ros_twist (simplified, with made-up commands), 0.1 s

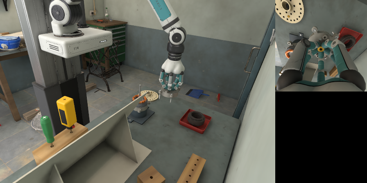R 575 168 999, 1 1 -100, 79 -61 0, 13, tips 0 -16 145, 14 -5 144, 8 11 144, -8 11 143, -15 -5 144. Base. Camera 852 -571 1408, -46 73 -50, 83 55 4

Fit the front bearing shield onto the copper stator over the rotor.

twist: {linear: {x: -0.064, y: -0.152, z: 0.141}, angular: {x: 0.00, y: 0.00, z: 0.00}}
gripper: {position: 0.000}
thumb: {thumb_x: 0.000, thumb_y: -0.001, thumb_z: -0.009}
index: {index_x: 0.000, index_y: 0.000, index_z: 0.000}
middle: {middle_x: 0.000, middle_y: 0.000, middle_z: 0.000}
ring: {ring_x: 0.000, ring_y: 0.000, ring_z: 0.000}
little: {little_x: -0.013, little_y: 0.010, little_z: 0.013}
cmd_vel: {linear: {x: 0.000, y: 0.000}, angular: {z: 0.00}}
